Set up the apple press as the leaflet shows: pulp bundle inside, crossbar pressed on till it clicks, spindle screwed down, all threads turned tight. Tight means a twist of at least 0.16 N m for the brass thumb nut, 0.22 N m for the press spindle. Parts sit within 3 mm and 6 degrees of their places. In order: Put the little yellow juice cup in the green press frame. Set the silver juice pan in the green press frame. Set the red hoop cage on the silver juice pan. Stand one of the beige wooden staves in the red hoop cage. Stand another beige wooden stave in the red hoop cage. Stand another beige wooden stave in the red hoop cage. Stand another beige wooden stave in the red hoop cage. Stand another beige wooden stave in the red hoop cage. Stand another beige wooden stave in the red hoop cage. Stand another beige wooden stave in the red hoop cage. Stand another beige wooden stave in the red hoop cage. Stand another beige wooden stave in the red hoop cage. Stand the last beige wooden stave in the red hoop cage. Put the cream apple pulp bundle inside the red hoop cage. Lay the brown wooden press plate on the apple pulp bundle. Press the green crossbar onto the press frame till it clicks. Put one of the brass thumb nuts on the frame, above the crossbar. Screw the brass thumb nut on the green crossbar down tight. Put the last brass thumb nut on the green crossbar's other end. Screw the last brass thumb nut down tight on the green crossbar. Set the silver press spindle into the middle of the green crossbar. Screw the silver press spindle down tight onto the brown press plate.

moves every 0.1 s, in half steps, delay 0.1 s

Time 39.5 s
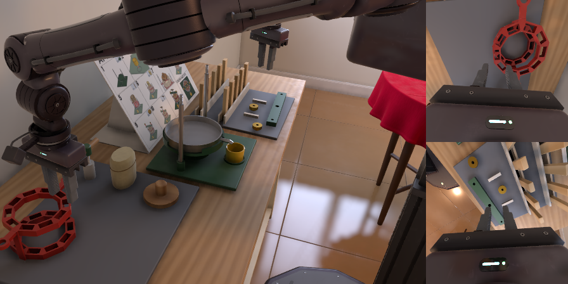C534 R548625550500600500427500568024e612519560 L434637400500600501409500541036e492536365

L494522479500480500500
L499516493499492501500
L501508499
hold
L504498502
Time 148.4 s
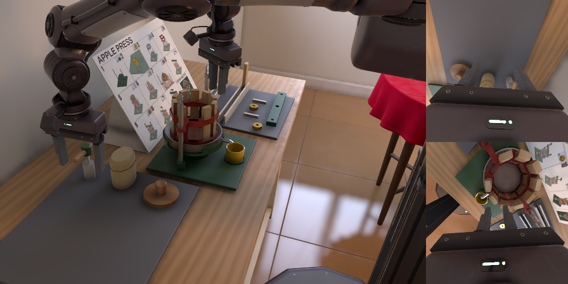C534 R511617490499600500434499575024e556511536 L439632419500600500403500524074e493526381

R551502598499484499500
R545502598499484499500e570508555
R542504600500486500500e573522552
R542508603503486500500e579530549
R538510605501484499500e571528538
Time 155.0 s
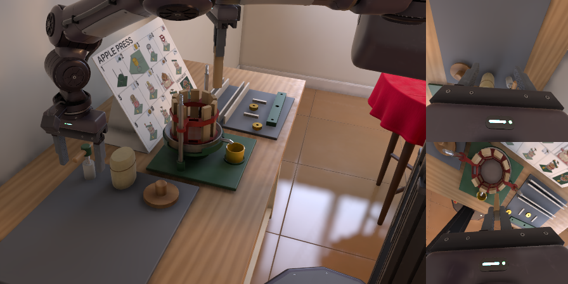C534 R508595493500600501475499597011e563501540 L439632419500600500403500524074e493526381

R449496416499528501500e442494417
R451506425500526500500
R468530448500518500500
R484550474499510501500
R496548493
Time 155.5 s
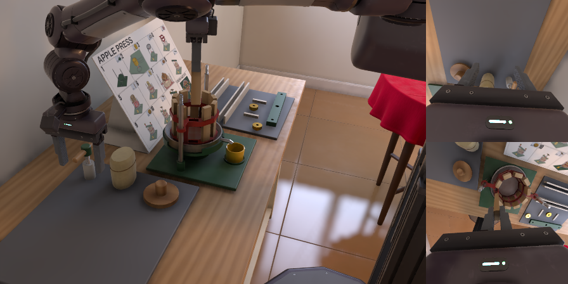C534 R495599473501600501498499600011e548502521 L439632419500600500403500524074e493526381

R503534503
R504520504
R503510500
R501504499
R503500500
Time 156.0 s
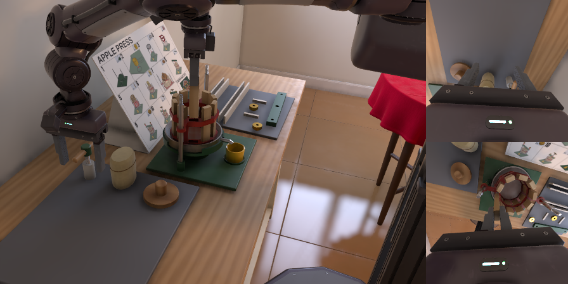C534 R495606473500600500498500600011e546508519 L439632420500600500403500524074e493526381

hold
hold
hold
hold
R506498503
hold
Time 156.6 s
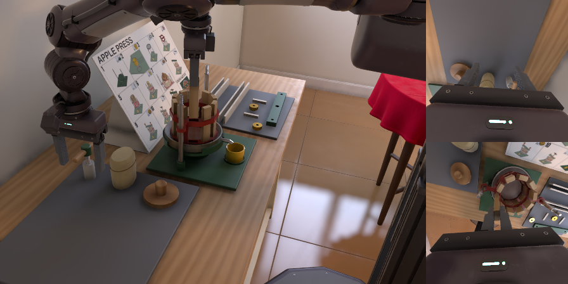C534 R495606473500600500498500600011e546508519 L439632419500600500403500524074e493526381

R504500504
hold
hold
hold
R503502500
R503510500
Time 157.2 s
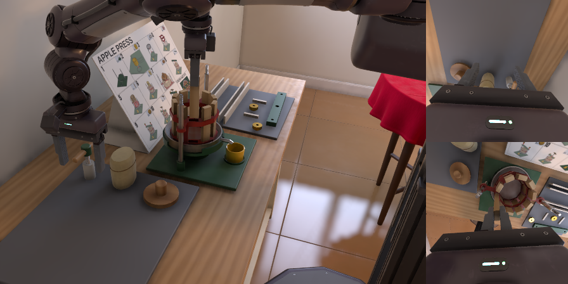C534 R495606474500600500498500600011e546508520 L439632419500600500403500524074e493526381

R503522500
R504534502e493516493
R504552502e490526490
R503566500e488540487
R503566500e488540484
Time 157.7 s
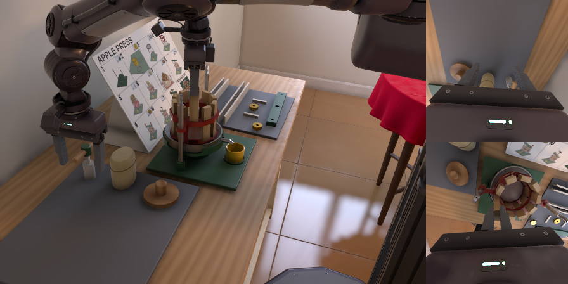C534 R495615474500600500498500600011e545512519 L439632419500600500403500524074e493526381

R504556502e491536484
R504538502e495528494
R503520500
R504508502
hold
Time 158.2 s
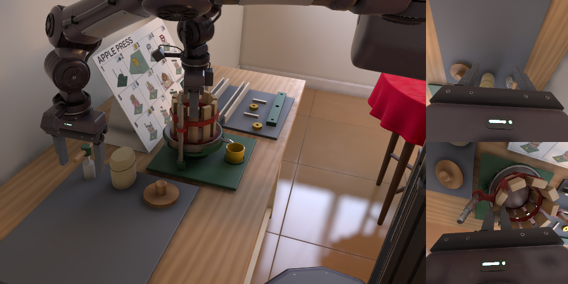C534 R495628474500600500498500600011e543520516 L439632419500600500403500524074e493526381

hold
hold
R501500501500500500513 L507494504
R501498501 L508488512
R504492502 L517488530500502500500
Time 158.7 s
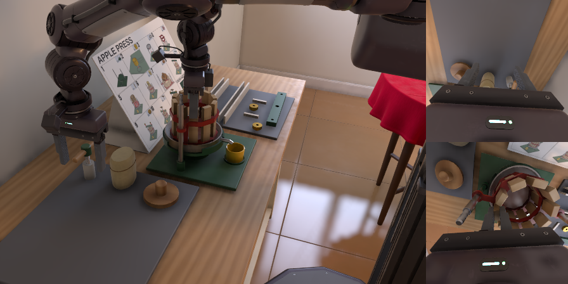C534 R495629474500600500498500600011e543521516 L439631420500600500403500524074e493526381

R504480502500500500539 L528494550
R507456507500498500500 L536504570500504500500
R514440515500494500500 L543512581500504500500
R535452541500484500500 L544520582500504500500
R557474570500472500500e540462564 L539524576500504500500
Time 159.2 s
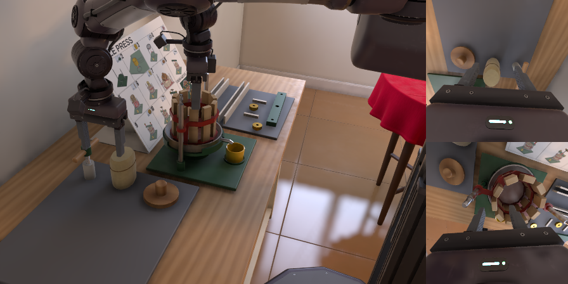C534 R497619476500600500494500600050e545515520 L447633437500600500404500526074e493527388

R567492583500466500500e550468571 L531530559
R569504583500466500500e553480568 L521530540501502501500
R568512581500466500500e555486561 L512524519
R567514580500466500500e559494560 L506514503
R568518579499466499500e567518566
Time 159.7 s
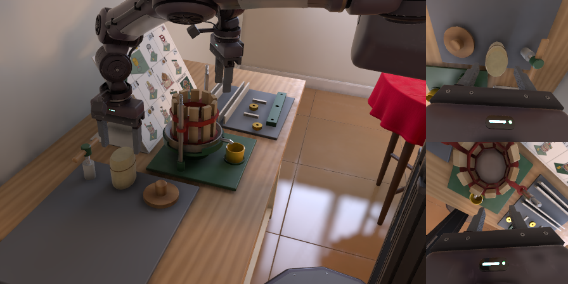C534 R515619499499600500463500593050e559508539 L453641449500600500404500529074e495533398

R567524580501468499500e577540570
R567532580501468499500e583554565
R564534580500468500500e586554554
R564538577500468500500e584546542
R560544573501468499500e575542531 Le502502511
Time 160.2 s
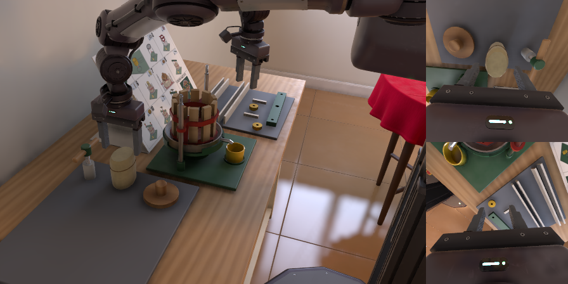C534 R533627521500600499436500577050e582517557 L453641449500600500404500528074e495534398

R556556568503470500500e566544521 Le502504511
R552564561501474501500e552536512
R538566547500480500500e532536505
R525562529500486500500e514538500
R515544513e497524497
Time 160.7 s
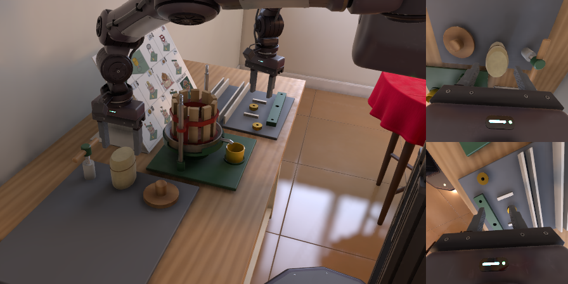C534 R546644538500600499419501559050e600528562 L453641449500600500404500529074e495534399

R504522502
R500508497
hold
hold
R501498499
hold
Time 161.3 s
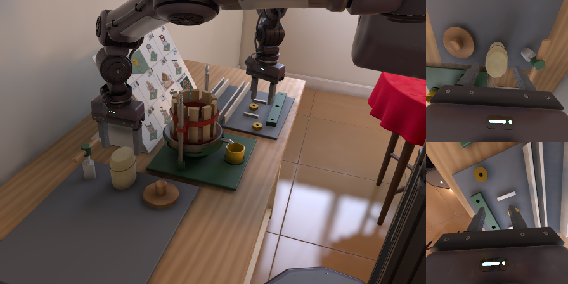C534 R547649539500600499419500558050e600532562 L453641449500600500404500529074e495534399

R499498496
hold
hold
hold
L503506497
L503516497499502501500
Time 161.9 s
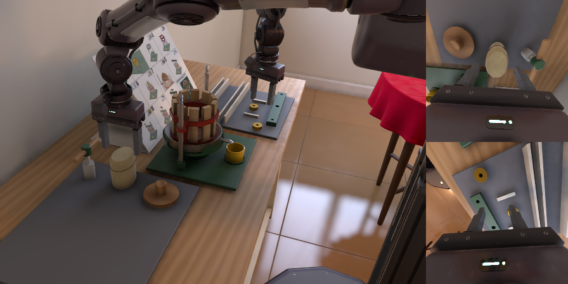C534 R547649539500600499419500558050e600532562 L453641449500600500404500529074e495534399

L503528497
L503536497500502500500
L503530497
L503518497500502500500
R502498496
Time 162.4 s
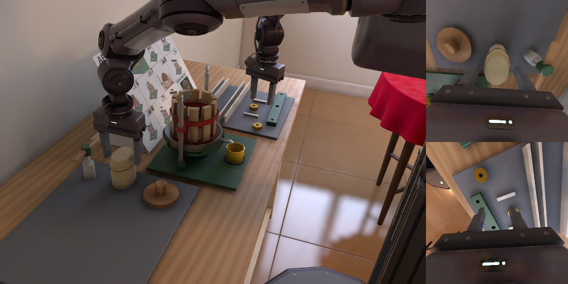C534 R547649539500600499419500558050e600532562 L453649449500600500405500530074e497539402

L503500497
L502498496500500500475
hold
hold
hold
hold
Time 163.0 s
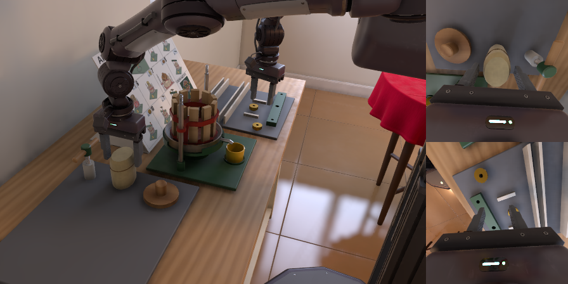C534 R547649539500600499419500558050e600532562 L453649449500600499405500531067e497540403

hold
hold
L502492496
L503480497
L501454499
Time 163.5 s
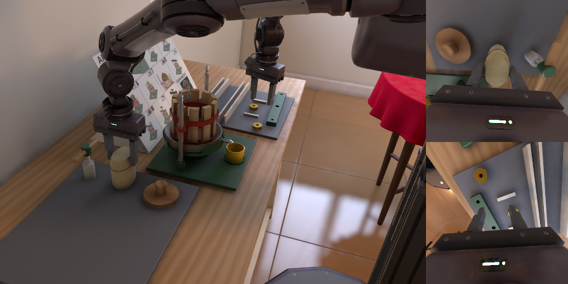C534 R547649539500600499419500558050e600532562 L453649449500600499405500531052e497539403

L504432502
L507414510e490448495
L512404524e496446504
L516404537e499452517
L524412549e505458528
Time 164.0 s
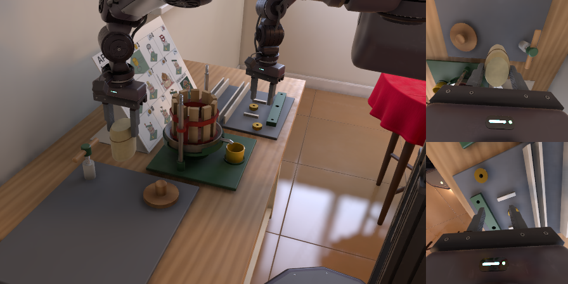C534 R547649538500600500419500558050e600532562 L454628453500600499405500531052e494527398

L532420558e509462538
L539428562
L548436562500498500500
L557442564e518468546
L569452562e521464546
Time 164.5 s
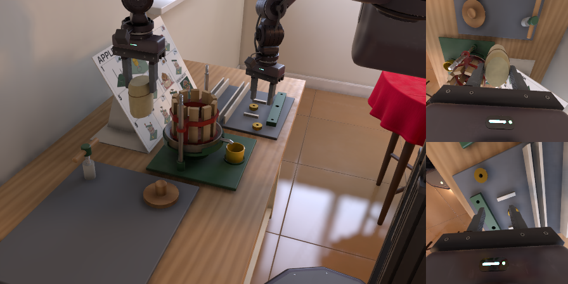C534 R547649539500600499419500558050e599532562 L465608471500600499405500530052e497517406

L576462558e521468540
L582472547e519474535
L585484538e515488527
L578496528e511500523
L567506516e508506520
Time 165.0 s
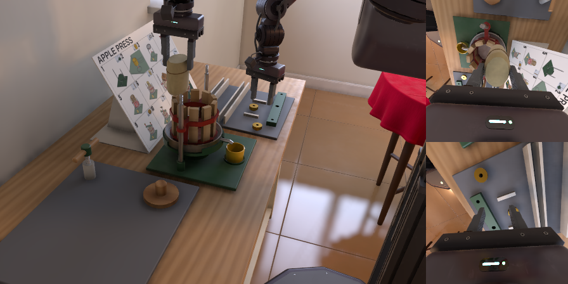C534 R547649539500600499419500558050e600532562 L486601485499600499405500530052e501508415

L546514509e504510513
L527518502e502514511
L511516498e501512507
L504508496
L503502497
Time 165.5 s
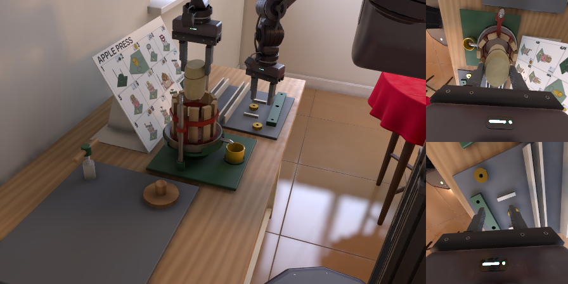C534 R547649539500600499419500558050e599532562 L495605487500600499405500530052e502510418

hold
hold
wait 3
L500496494
hold
hold
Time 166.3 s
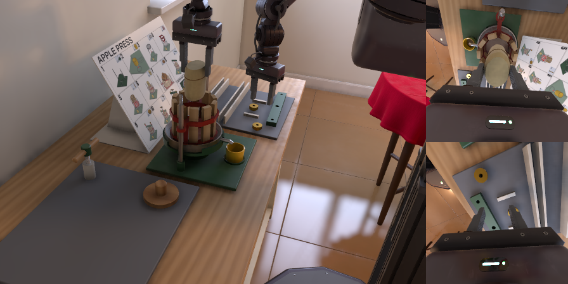C534 R547649539500600499419500558050e600532562 L495606487500600499405500530052e502511418

hold
L502502496501498499500
L500508497
L500524497
L500542497
L501560499
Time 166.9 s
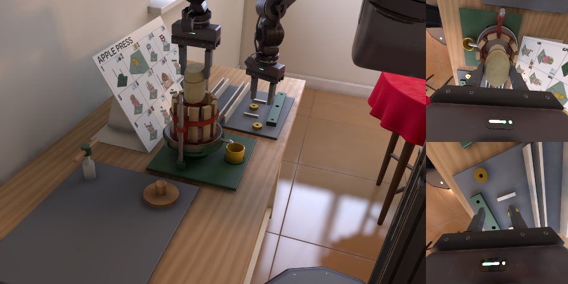C534 R547649539500600499419500558050e600532562 L495609487500600500404501529052e502513418

L502572496
L503574497
L502570496
L502558496e511532517
L502546496
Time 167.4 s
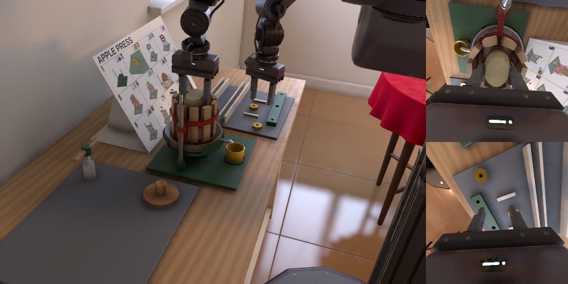C534 R547649539500600499419500558050e600532562 L495628487500600500404501529052e502525421

L503528497
L503516497
hold
hold
hold
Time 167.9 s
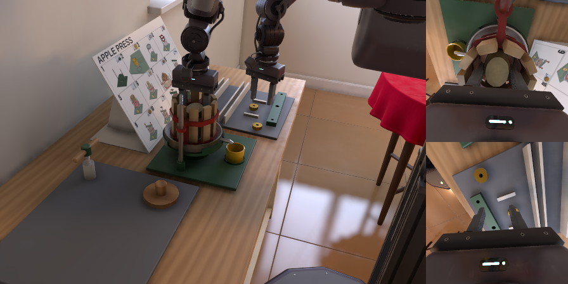C534 R547649539500600499419500558050e600532562 L495636487500600500404500529052e504529423

L500500497500500500510
hold
hold
hold
hold
hold
